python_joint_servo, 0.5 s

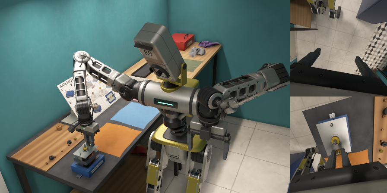R joints 1 117 -15 136 -80 62 41, 276 -342 118, 0 0 -100, -1 -100 0, 17. L joints -16 134 36 107 134 -89 37, 364 270 335, 0 0 -100, 0 100 0, 110. Torso joints 428. Base. Camera 1119 473 970, -76 -44 -47, -46 88 -7
right.servo_j([0.015, 2.035, -0.261, 2.377, -1.398, 1.079, 0.709])
right.gripper.move(0.017)
left.servo_j([-0.274, 2.333, 0.625, 1.862, 2.333, -1.559, 0.637])
left.gripper.move(0.110)
torso.move(0.428)
base.move(0.000, 0.000, 0.000)

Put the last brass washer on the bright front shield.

right.servo_j([0.028, 2.040, -0.262, 2.378, -1.384, 1.085, 0.704])
right.gripper.move(0.030)
